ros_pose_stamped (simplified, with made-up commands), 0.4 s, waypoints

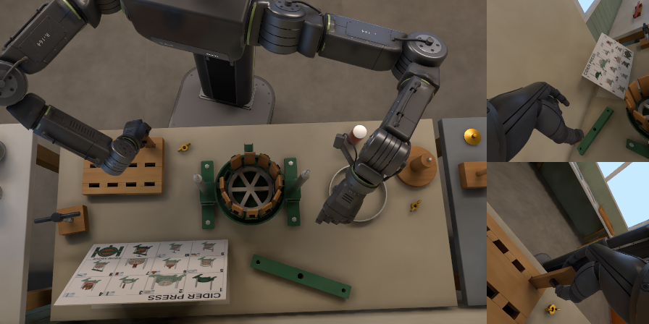R 322 -124 867, -8 20 -98, -94 -34 1, 28, tips 13 19 104, 20 60 105, 5 59 105, -8 33 56, -18 33 50. L 432 400 1142, 10 -4 -99, -93 34 -11, 32, tips 13 -9 104, 13 -70 106, 5 -36 62, -9 -34 56, -18 -32 50. Base. Camera 564 246 2048, -20 -5 -98, -25 97 0
right_pose: {position: {x: 0.3222, y: -0.1244, z: 0.8667}, orientation: {x: -0.815, y: 0.570, z: 0.088, w: 0.058}}
right_gripper: {position: 0.0278}
right_thumb: {thumb_x: 0.0128, thumb_y: 0.0190, thumb_z: 0.1040}
right_index: {index_x: 0.0196, index_y: 0.0598, index_z: 0.1053}
right_middle: {middle_x: 0.0053, middle_y: 0.0590, middle_z: 0.1048}
right_ring: {ring_x: -0.0085, ring_y: 0.0334, ring_z: 0.0556}
right_little: {little_x: -0.0177, little_y: 0.0328, little_z: 0.0500}
left_pose: {position: {x: 0.4321, y: 0.3996, z: 1.1418}, orientation: {x: -0.573, y: 0.818, z: -0.046, w: 0.029}}
left_gripper: {position: 0.0316}
left_thumb: {thumb_x: 0.0129, thumb_y: -0.0089, thumb_z: 0.1045}
left_index: {index_x: 0.0130, index_y: -0.0699, index_z: 0.1056}
left_middle: {middle_x: 0.0055, middle_y: -0.0364, middle_z: 0.0623}
left_ring: {ring_x: -0.0085, ring_y: -0.0337, ring_z: 0.0557}
left_little: {little_x: -0.0180, little_y: -0.0325, little_z: 0.0503}
base: {forward: 0.0000, left: 0.0000, turn_left: 0.000}

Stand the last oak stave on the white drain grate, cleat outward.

right_pose: {position: {x: 0.3224, y: -0.1248, z: 0.8611}, orientation: {x: -0.815, y: 0.570, z: 0.087, w: 0.060}}
right_gripper: {position: 0.0246}
right_thumb: {thumb_x: 0.0128, thumb_y: 0.0230, thumb_z: 0.1040}
right_index: {index_x: 0.0176, index_y: 0.0578, index_z: 0.1053}
right_middle: {middle_x: 0.0043, middle_y: 0.0569, middle_z: 0.1048}
right_ring: {ring_x: -0.0086, ring_y: 0.0335, ring_z: 0.0548}
right_little: {little_x: -0.0182, little_y: 0.0328, little_z: 0.0496}
left_pose: {position: {x: 0.4320, y: 0.3994, z: 1.1416}, orientation: {x: -0.573, y: 0.818, z: -0.046, w: 0.029}}
left_gripper: {position: 0.0321}
left_thumb: {thumb_x: 0.0129, thumb_y: -0.0087, thumb_z: 0.1046}
left_middle: {middle_x: 0.0055, middle_y: -0.0366, middle_z: 0.0617}
left_ring: {ring_x: -0.0086, ring_y: -0.0339, ring_z: 0.0554}
left_little: {little_x: -0.0178, little_y: -0.0325, little_z: 0.0500}
base: {forward: 0.0000, left: 0.0002, turn_left: 0.000}
